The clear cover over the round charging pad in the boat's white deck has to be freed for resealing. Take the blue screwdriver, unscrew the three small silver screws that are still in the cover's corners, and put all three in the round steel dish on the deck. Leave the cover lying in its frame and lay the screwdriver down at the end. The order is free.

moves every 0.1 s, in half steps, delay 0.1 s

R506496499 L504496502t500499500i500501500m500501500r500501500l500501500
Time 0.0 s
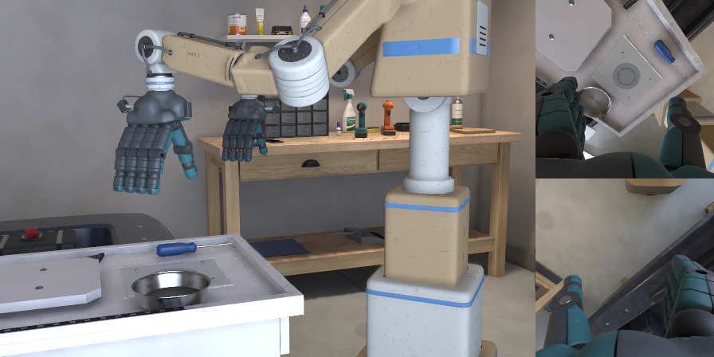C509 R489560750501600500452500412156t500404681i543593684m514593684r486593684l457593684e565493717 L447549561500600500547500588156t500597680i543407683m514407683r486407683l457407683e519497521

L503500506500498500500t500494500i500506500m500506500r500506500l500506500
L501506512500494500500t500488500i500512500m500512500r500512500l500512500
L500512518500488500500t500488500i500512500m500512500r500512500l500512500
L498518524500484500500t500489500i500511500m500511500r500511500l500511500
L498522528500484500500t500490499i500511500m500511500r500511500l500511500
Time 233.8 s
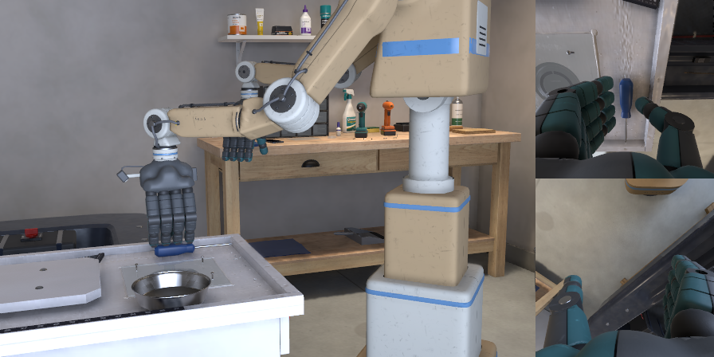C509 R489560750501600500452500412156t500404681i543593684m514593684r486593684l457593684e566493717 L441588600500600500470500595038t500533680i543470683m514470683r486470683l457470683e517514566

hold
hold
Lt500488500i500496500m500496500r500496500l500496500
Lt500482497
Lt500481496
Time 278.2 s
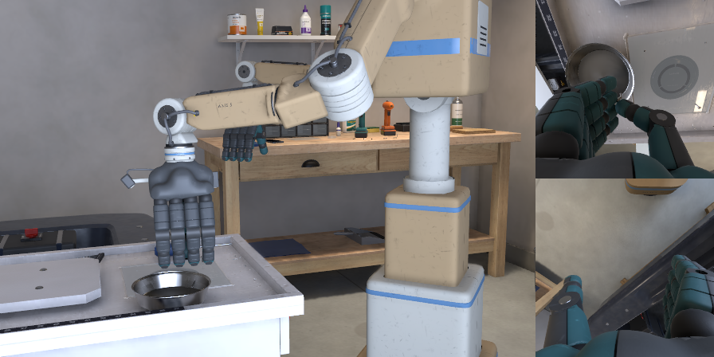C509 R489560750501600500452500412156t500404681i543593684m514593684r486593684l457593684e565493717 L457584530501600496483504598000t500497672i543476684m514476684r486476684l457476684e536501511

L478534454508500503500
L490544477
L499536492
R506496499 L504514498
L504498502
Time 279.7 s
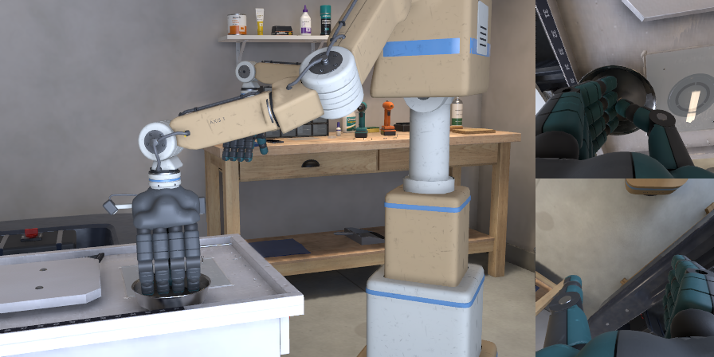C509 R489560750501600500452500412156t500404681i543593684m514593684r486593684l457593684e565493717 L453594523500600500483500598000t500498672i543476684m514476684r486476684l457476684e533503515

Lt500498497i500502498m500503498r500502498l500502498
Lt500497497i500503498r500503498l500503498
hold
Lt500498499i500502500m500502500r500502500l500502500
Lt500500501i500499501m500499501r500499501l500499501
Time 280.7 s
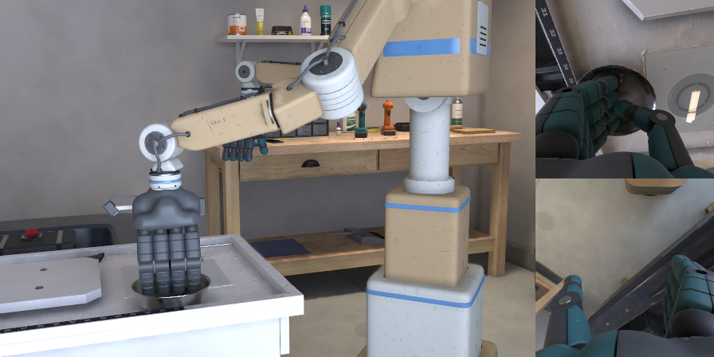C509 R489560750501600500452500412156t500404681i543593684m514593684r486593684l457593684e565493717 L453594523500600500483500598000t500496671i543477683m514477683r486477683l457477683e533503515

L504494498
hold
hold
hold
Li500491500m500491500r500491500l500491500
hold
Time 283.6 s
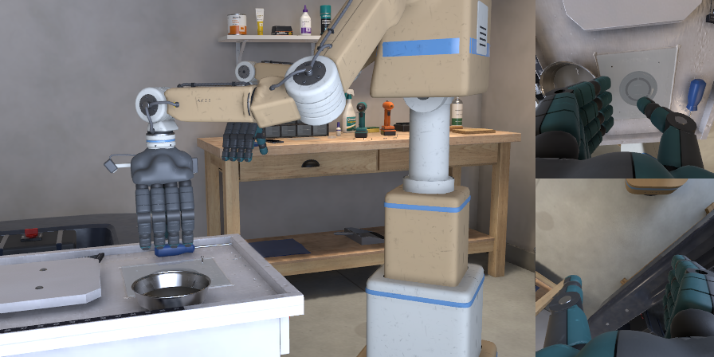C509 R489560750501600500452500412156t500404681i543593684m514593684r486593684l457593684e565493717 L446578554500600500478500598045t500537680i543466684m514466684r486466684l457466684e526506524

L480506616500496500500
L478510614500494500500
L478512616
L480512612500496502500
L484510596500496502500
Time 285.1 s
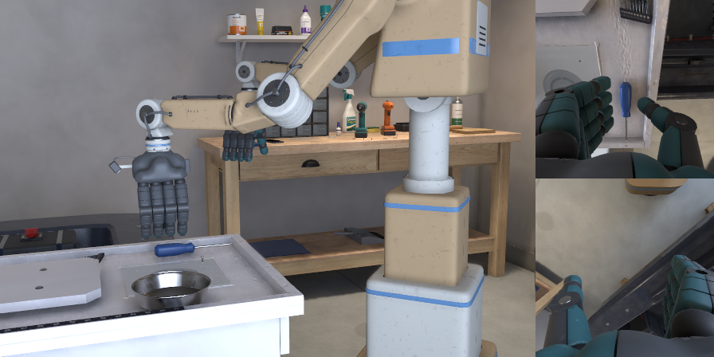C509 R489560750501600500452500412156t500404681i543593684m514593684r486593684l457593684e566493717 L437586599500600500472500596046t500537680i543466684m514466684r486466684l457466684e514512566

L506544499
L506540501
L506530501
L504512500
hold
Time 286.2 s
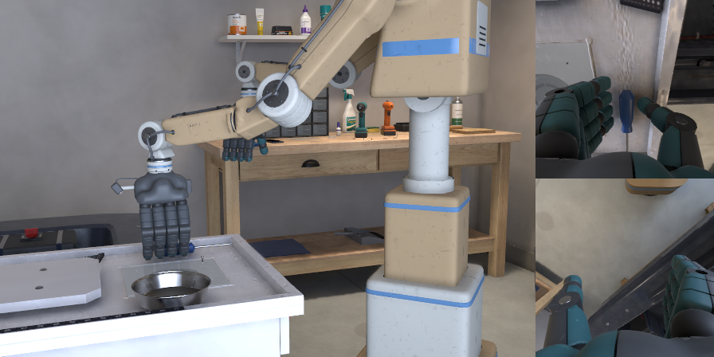C509 R489560750501600500452500412156t500404681i543593684m514593684r486593684l457593684e566493716 L437598599500600500472500596046t500537680i543466684m514466684r486466684l457466684e513512570

L504504502
L504504502
L506494499
hold
hold
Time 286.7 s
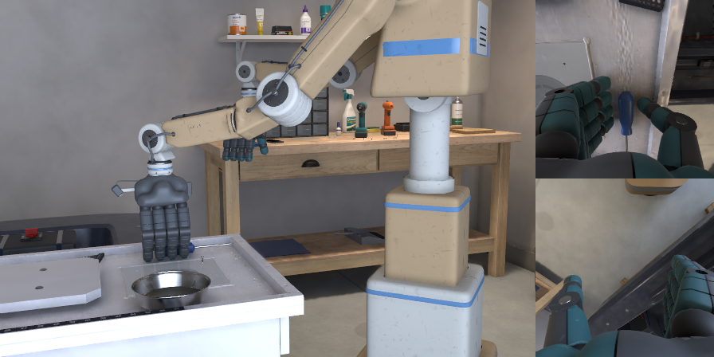C509 R489560750501600500452500412156t500404681i543593684m514593684r486593684l457593684e566493716 L437599599500600500472500596046t500537680i543466684m514466684r486466684l457466684e514512570

hold
hold
hold
Lt500496500i500505500m500505500r500505500l500505500
L502494502t500495500
Li500505500m500505500r500505500l500505500
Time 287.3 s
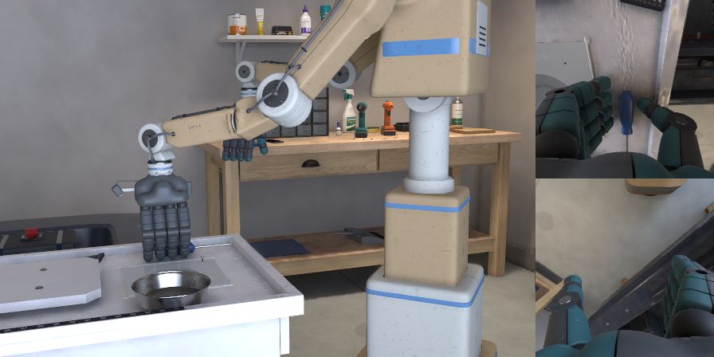C509 R489560750501600500452500412156t500404681i543593684m514593684r486593684l457593684e566494716 L437599599500600500472500596043t500536680i543467684m514467684r486467684l457467684e513511570

Lt500495500i500505500m500505500r500505500l500505500
Lt500495500i500505500m500505500r500505500l500505500
Lt500495500i500505500m500505500r500505500l500505500
Lt500495500i500505500m500505500r500505500l500505500
Lt500495500i500505500m500505500r500505500l500505500
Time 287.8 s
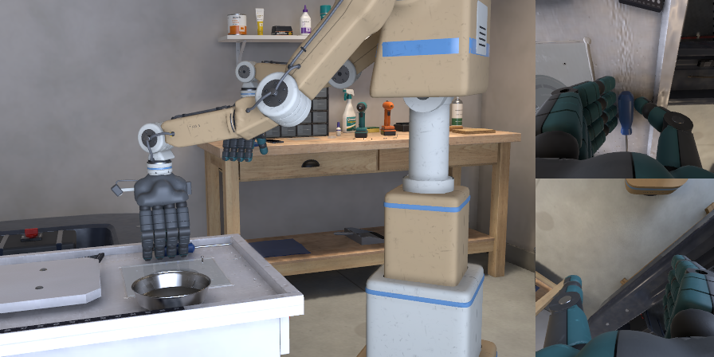C509 R489560750501600500452500412156t500404681i543593684m514593684r486593684l457593684e566494716 L437599599500600500472500596029t500530680i543475684m514475684r486475684l457475684e513511571

Lt500499500i500505500m500505500r500505500l500505500
Lt500501500i500505500m500499500r500501500l500505500
Li500506500l500506500
Li500506500l500506500
hold
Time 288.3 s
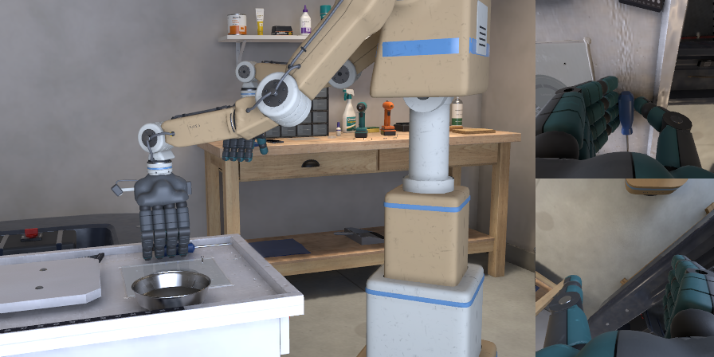C509 R489560750501600500452500412156t500404681i543593684m514593684r486593684l457593684e566493716 L437599599500600500472500596026t500531681i543479684m514479684r486479684l457479684e513511571

hold
Li500506500l500506500
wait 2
Li500502499l500506499
hold
Lt500494498i500504499m500504499r500504499l500504499
Lt500486496i500507498m500507498r500506498l500507498
Lt500480493i500510497m500509497r500509497l500510497
Lt500480493m500509497r500509497
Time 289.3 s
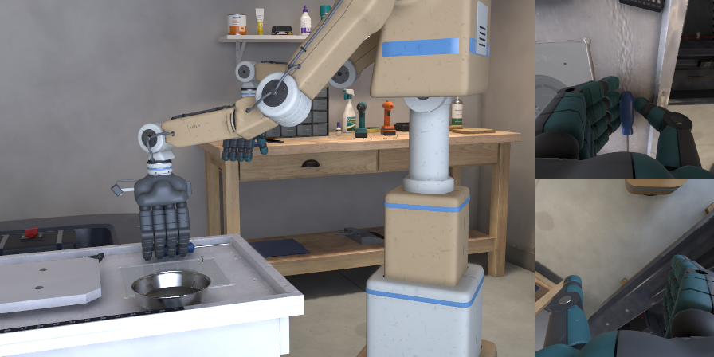C509 R489560750501600500452500412156t500404681i543593684m514593684r486593684l457593684e566493716 L437599599500600500472500596023t500530680i543481684m514481684r486481684l457481684e513511571

hold
hold
hold
hold
R506496499
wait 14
L502464498500500502500
L498434498498504504500
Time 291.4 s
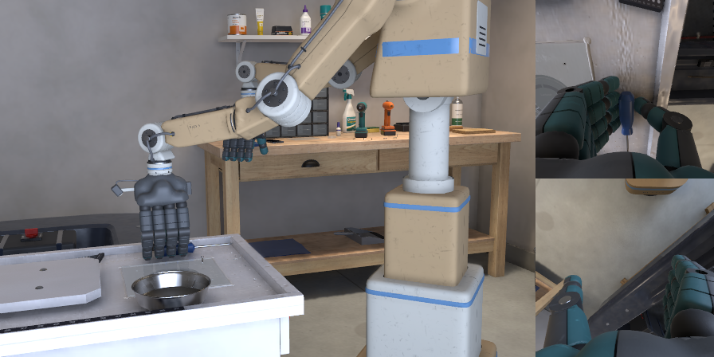C509 R489560750501600500452500412156t500404681i543593684m514593684r486593684l457593684e566494716 L437596599499600500472500596023t500529680i543481684m514481684r486481684l457481684e514512569

L496414496495514514500
L498410496494522523500
L500416498493532535500
L500428498494542543500
L502438496496546549500
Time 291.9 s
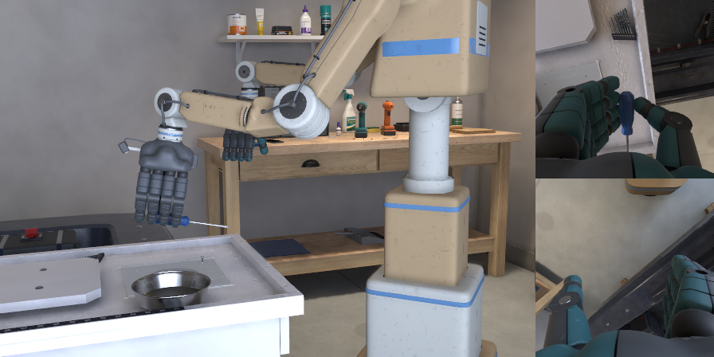C509 R490560750501600500452500412156t500404681i543593684m514593684r486593684l457593684e566494717 L435575598473596498497501600023t500529680i543481684m514481684r486481684l457481684e526520559

L499440492501548552500
L499442490507548554500
L497444488513548551500
L497452490516550549500
L495460490520550546500
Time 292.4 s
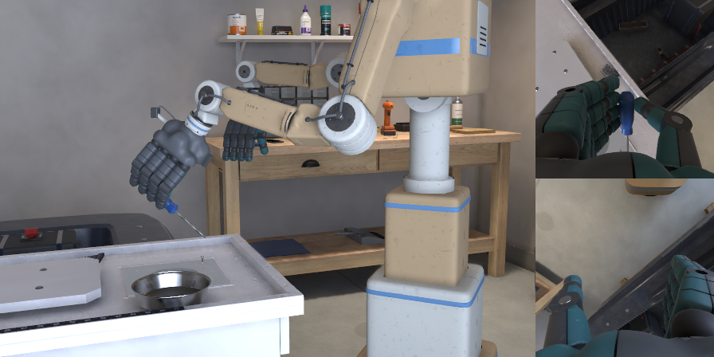C509 R490560750501600500452500412156t500404681i543593684m514593684r486593684l457593684e566493717 L434561597438575522537503593023t500529680i543481684m514481684r486481684l457481684e544524542

L495470490521542536500
L495478490518534526500
L495482492516530523500
L495486492516528519500
L495486492518524517500
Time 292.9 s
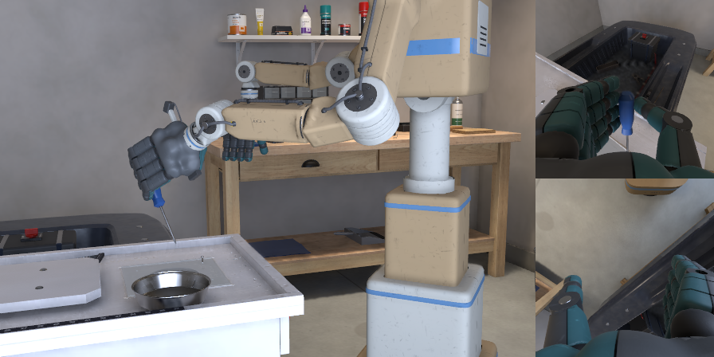C509 R489560750501600500452500412156t500404681i543593684m514593684r486593684l457593684e565493717 L432555596436549559569503573023t500529680i543481684m514481684r486481684l457481684e549515520

L495488492515520515500
L495490492515520513500
L496490496515520513500
L496494498517520513500
L496502498523522514500
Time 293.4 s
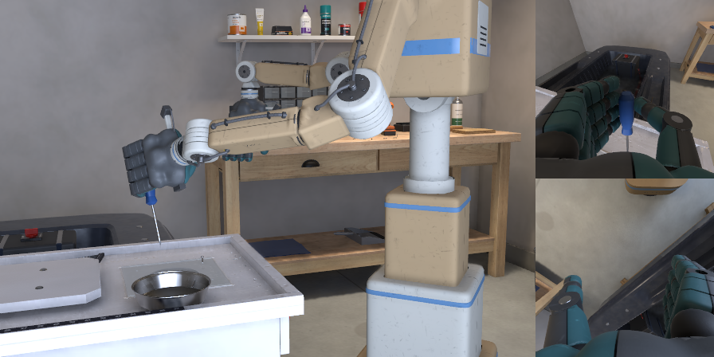C509 R489560750501600500452500412156t500404681i543593684m514593684r486593684l457593684e566493717 L431553595444531577581502558023t500529680i543481684m514481684r486481684l457481684e545513519

L496508498527524516500
L494512499527520516500
L496520500525514514500
L500530502521508510500
L504522504515504507500
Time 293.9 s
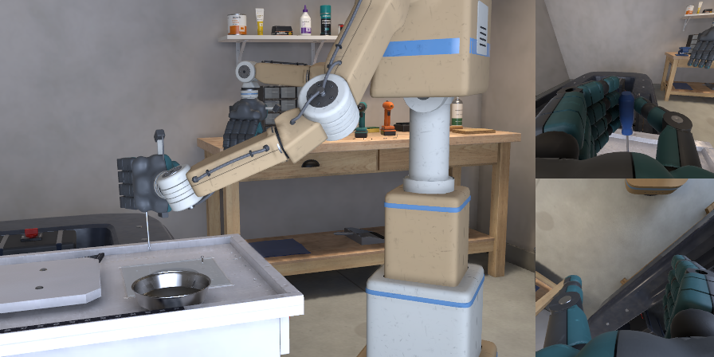C509 R489560750501600500452500412156t500404681i543593684m514593684r486593684l457593684e566493717 L428559594456503590590500544023t500529680i543481684m514481684r486481684l457481684e530515534

hold
hold
hold
hold
L502498500t500486496i500507498m500507497r500507497l500507498
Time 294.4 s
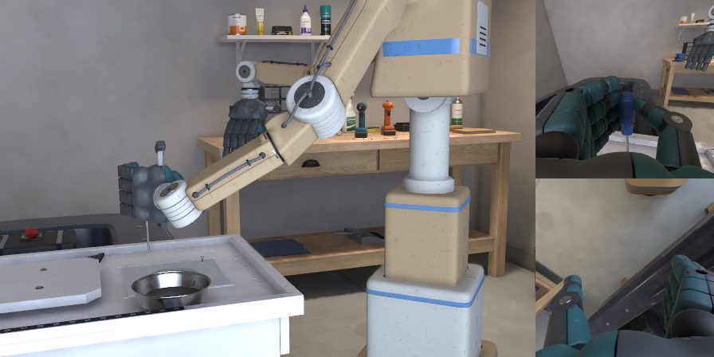C509 R490560750501600500452500412156t500404681i543593684m514593684r486593684l457593684e566493717 L429560594456500590590500544023t500529680i543481684m514481684r486481684l457481684e528514537

L502502502t500489497i500506498m500506498r500506498l500506498
L504502504t500491498i500505498m500505498r500505498l500505498
L504502502t500493498i500504498l500504498
L504502500t500494499i500504499m500504499r500504499l500503499
L504500502i500503499
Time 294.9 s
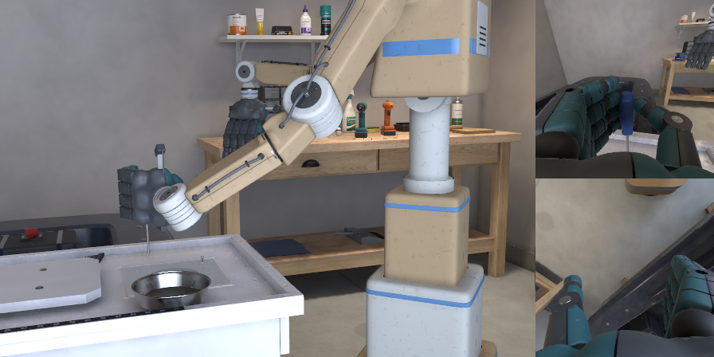C509 R489560750501600500452500412156t500404681i543593684m514593684r486593684l457593684e566493717 L428562594456500590590500544024t500530680i543481683m514481683r486481683l457481683e526514539

L506502501t500494499m500503499r500503499
L506502501500500500500t500494499
L504492502t500495499
hold
L504494500
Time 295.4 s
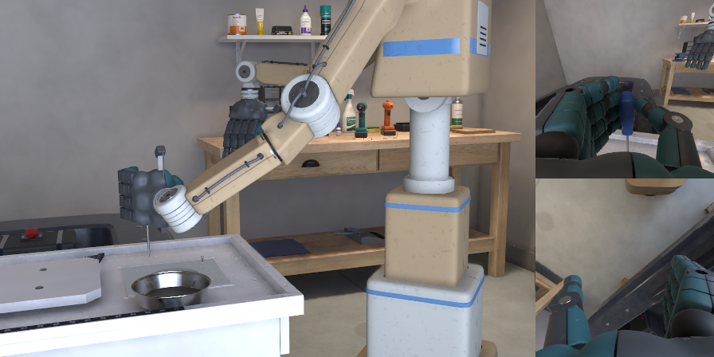C509 R490560750501600500452500412156t500404681i543593684m514593684r486593684l457593684e566493717 L428562594456500590590500544024t500531680i543480684m514480684r486480684l457481684e525514540

hold
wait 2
L508496501
L512498501
L518498498
L522498494502500500500
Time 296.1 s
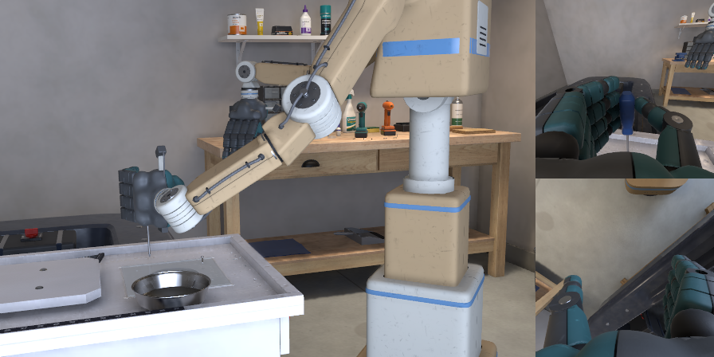C509 R490560750501600500452500412156t500404681i543593684m514593684r486593684l457593684e566493717 L429563594456500590590500544024t500531680i543480684m514480684r486480684l457481684e527515539

L521500488498500500500i500502499l500502499
L521500484494500499500
L520500478488500495500
L520500474481500492500
L516500478473500488500
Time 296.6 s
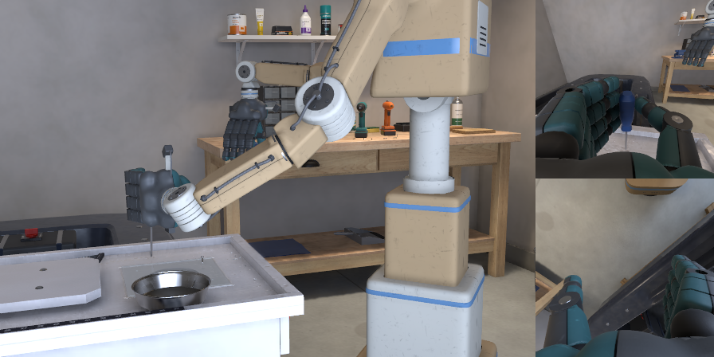C509 R489560750501600500452500412156t500404681i543593684m514593684r486593684l457593684e566493717 L434563590457506590590501543025t500531681i543480683m514480683r486480684l457480683e535515530

L513498487467500487500
L510494495463500485500
L504492502458500484500
L498490504454500484500
L494490505454502484500
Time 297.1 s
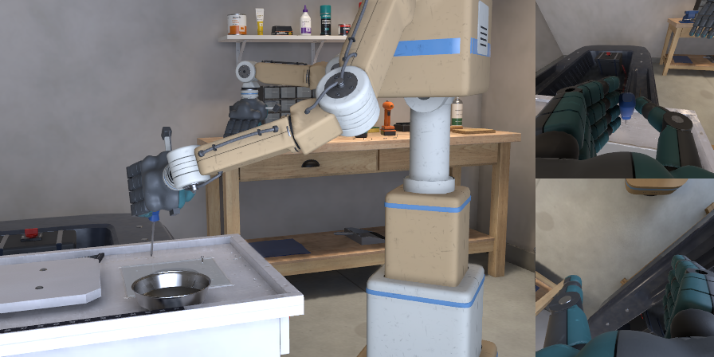C509 R490560750501600500452500412156t500404681i543593684m514593684r486593684l457593684e565493717 L436564588460542581590503543024t500531680i543481683m514481683r486481683l457481683e540509517

L490490505454502484500
L490490505454500482500
L490490505454500482500
R506496499 L491492507454500484500
L493494509457500486500
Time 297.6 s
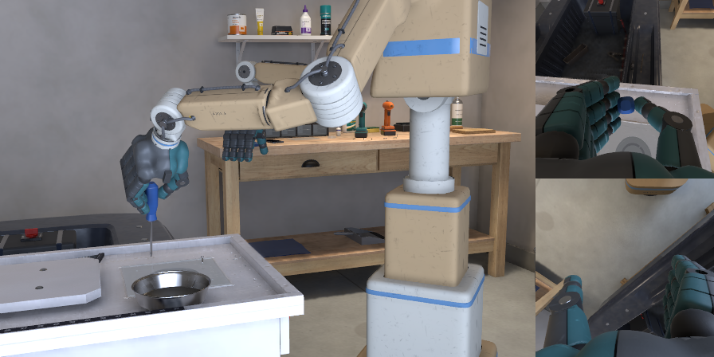C509 R489560750501600500452500412156t500404681i543593684m514593684r486593684l457593684e566493717 L433563589470578555591507540023t500530680i543481683m514481683r486481683l457481683e529507523

L495494510461500485500
L497496510465500485500
L499498510469502487500
L499498510471502489500
L499498508473502490500
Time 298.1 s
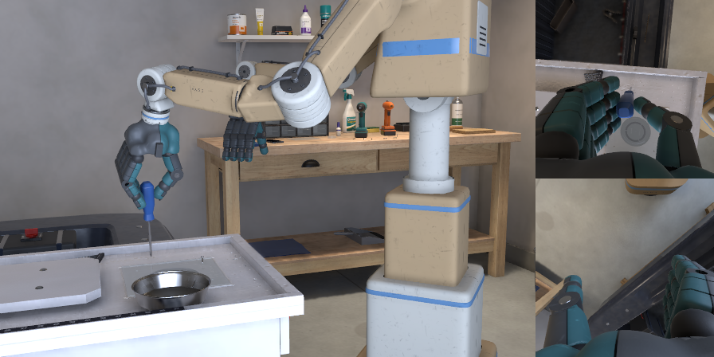C509 R489560750501600500452500412156t500404681i543593684m514593684r486593684l457593684e566494717 L430562590480595525592509538023t500529680i543481683m514481683r486481683l457481683e518509540

L501498506479500492500
L503498506485500493500
L504498504492500497500
hold
hold
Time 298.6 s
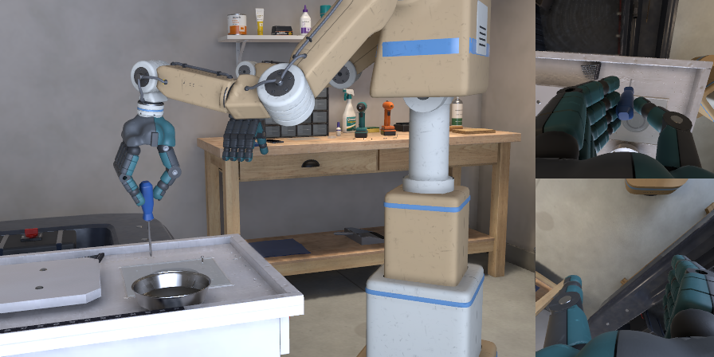C509 R489560750501600500452500412156t500404681i543593684m514593684r486593684l457593684e566494717 L430563591486598511593509537023t500529680i543481683m514481683r486481683l457481683e514508548

hold
L502496502t500491498i500504499m500504499r500504499l500504499
L502494502t500483495i500508498m500508498r500508498l500508498
L502488502t500477492i500510497m500510497r500510497l500510497
L504482500
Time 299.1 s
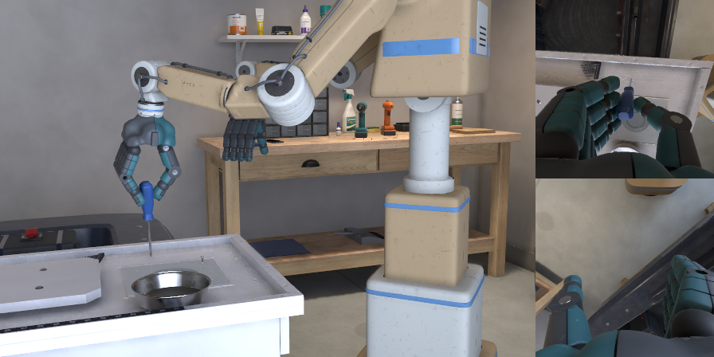C509 R490560750501600500452500412156t500404681i543593684m514593684r486593684l457593684e566494717 L430563591486598511593509537021t500529680i543481683m514481683r486481683l457481683e514508548

L504476500t500477491i500510496m500510496r500511496l500510496
L504474500
L502480502
hold
hold
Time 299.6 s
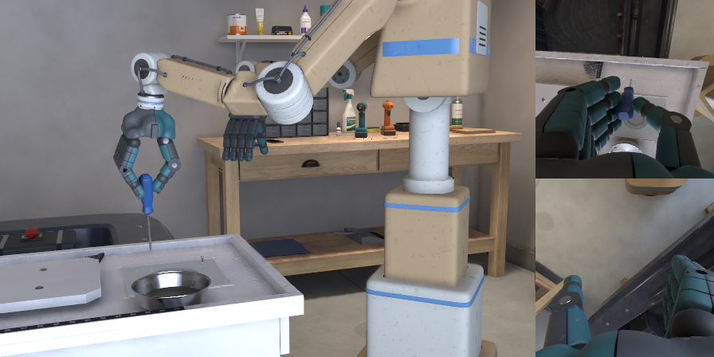C509 R490560750501600500452500412156t500404681i543593684m514593684r486593684l457593684e566494717 L430558591486598511593509537020t500528680i543482683m514482683r486482683l457482683e513507547

hold
L504494500
R506486499e486472501 L504484500e491486515
R506470499e486456501 L504470500e491470515
R504454500e486444501 L502454500e489456515
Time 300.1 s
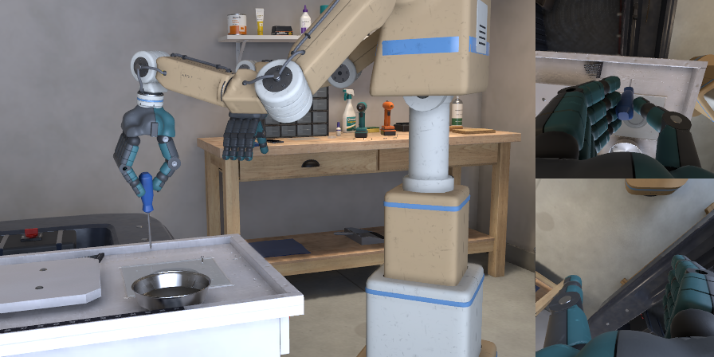C509 R489557750501600500452500412156t500404681i543593684m514593684r486593684l457593684e566491717 L430555591486598511593509537020t500528680i543482683m514482683r486482683l457482683e513504547

R506450499e486440501 L504450500e489454515
R506454499e486440501 L504452502e489454515
R504466500e486444499 L504464502e491460517
R504482500
hold
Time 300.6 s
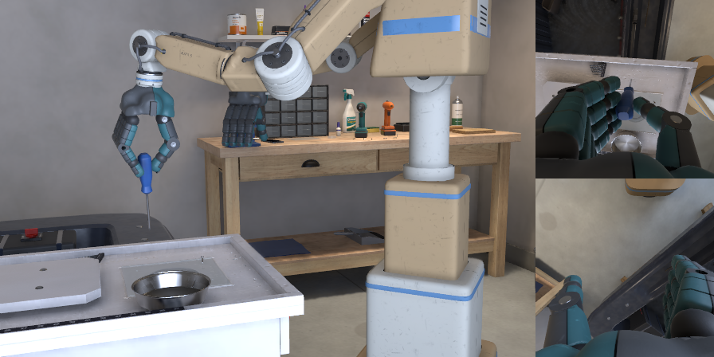C509 R489548750501600500452500412156t500404681i543593684m514593684r486593684l457593684e566481717 L430546591486598511593509537020t500528680i543482683m514482683r486482683l457482683e513495547

R506498497
L502492500
hold
L506494499498504500500
L516504495496524498500
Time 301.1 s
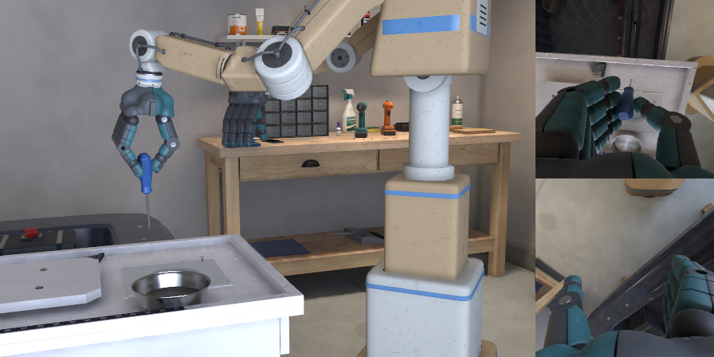C509 R489548750501600500452500412156t500404681i543593684m514593684r486593684l457593684e566482716 L430546591486598511593509535020t500528680i543482683m514482683r486482683l457482683e513495547

L529514489494546499500
L551520483492564501500
L569516482492578501500
L580510479492580501500
L584506478490578503500
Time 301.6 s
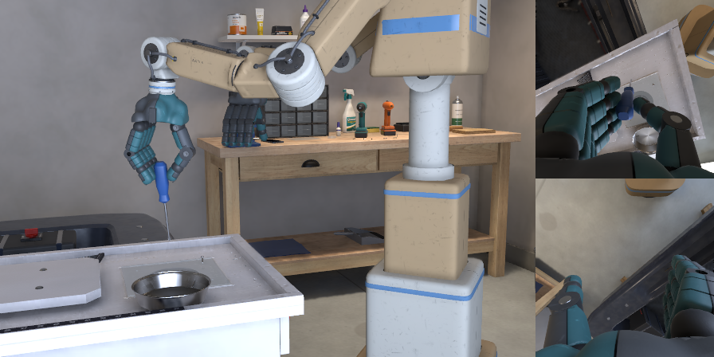C509 R489548750501600500452500412156t500404681i543593684m514593684r486593684l457593684e566482717 L444551586492599509596510474020t500528680i543482683m514482683r486482683l457482683e522500540

L583504483490584505500
L575504489490588505500
L558504495492580505500
L538504499494564505500
L520500500498538502500
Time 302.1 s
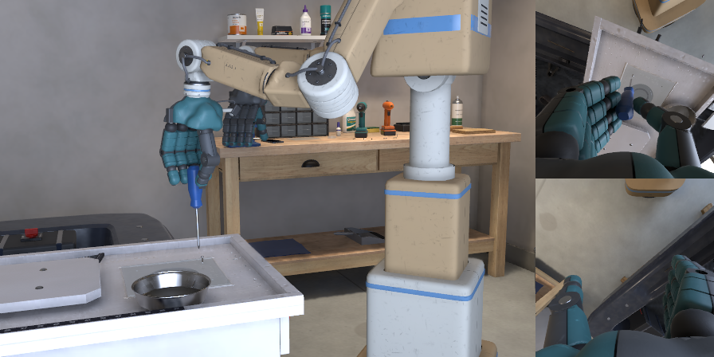C509 R490548750501600500452500412156t500404681i543593684m514593684r486593684l457593684e566481717 L462553584492599507551510415020t500528680i543482683m514482683r486482683l457482683e535505534

hold
hold
L502500502
L504504502
L506506501
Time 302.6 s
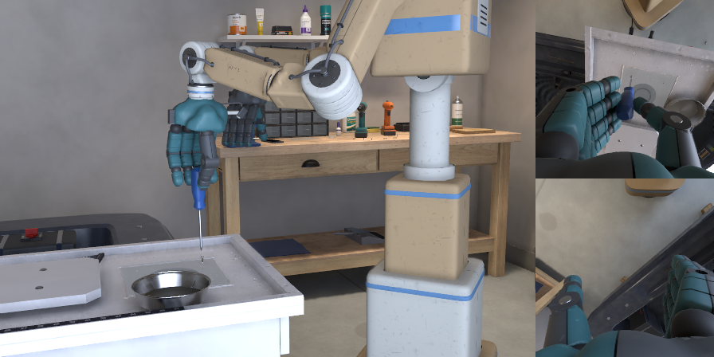C509 R489548750501600500452500412156t500404681i543593684m514593684r486593684l457593684e566481716 L462555584493599507547510412020t500528680i543482683m514482683r486482683l457482683e535505534

L508508501
L508508501
L506506501
hold
L502496502500500502500
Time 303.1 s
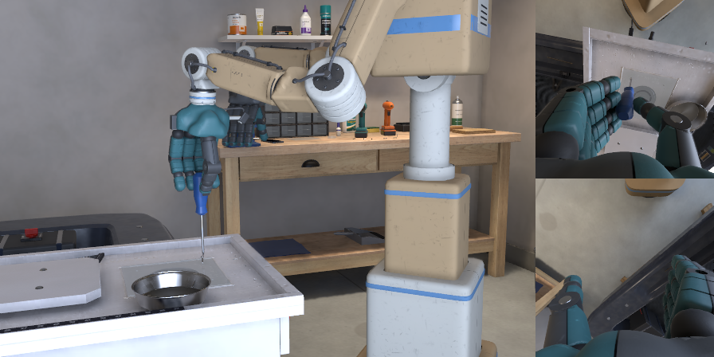C509 R490548750501600500452500412156t500404681i543593684m514593684r486593684l457593684e566481717 L463557584493599507547510412020t500528680i543482683m514482683r486482683l457482683e537506535

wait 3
L502494500
hold
hold
L502496502
hold
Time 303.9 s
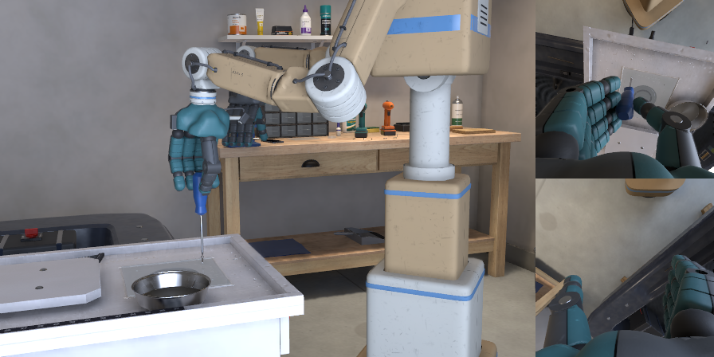C509 R489548750501600500452500412156t500404681i543593684m514593684r486593684l457593684e566481717 L463557584492599507547510412020t500528680i543482683m514482683r486482683l457482683e537506535

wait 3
L504496500
L504500500
L504502500
hold
hold
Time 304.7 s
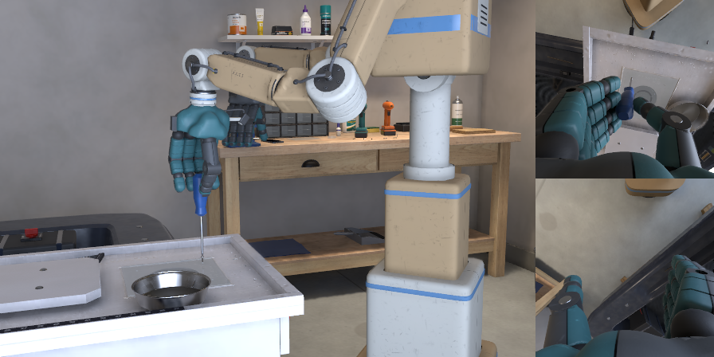C509 R490548750501600500452500412156t500404681i543593684m514593684r486593684l457593684e566481717 L463558584492599507547510412020t500528680i543482683m514482683r486482683l457482683e537507535

L504504500500524500500
L504508500500550500500
L506508495500570500500
L507508493500584500500
L507508493500590498500
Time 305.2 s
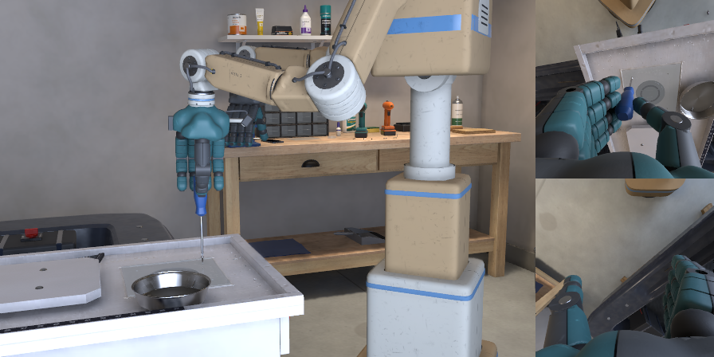C509 R490548750501600500452500412156t500404681i543593684m514593684r486593684l457593684e565481716 L464558584496599510499510400019t500527679i543482683m514482683r486482683l457482683e536505534

L505506493500592498500
L505506493500592500500
L505506493500590500500
L505506493500582500500
L503506494500570500500
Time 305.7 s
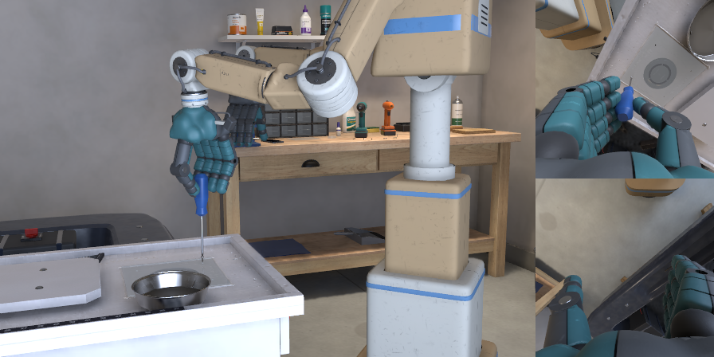C509 R490548750501600500452500412156t500404681i543593684m514593684r486593684l457593684e565481716 L464558583504599510427510433019t500527679i543482683m514482683r486482683l457482683e532504534

L504506496500542500500
hold
L506506497498504500500
hold
hold
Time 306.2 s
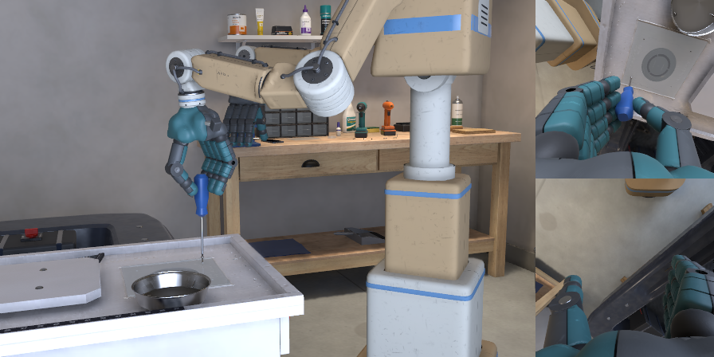C509 R490548750501600500452500412156t500404681i543593684m514593684r486593684l457593684e565481716 L464558582506599508416510446019t500527679i543482683m514482683r486482683l457482683e531503535

L504506498500524500500
L502506498500548500500
L502506498500556500500
L504506496500552500500
L504506496500532500500
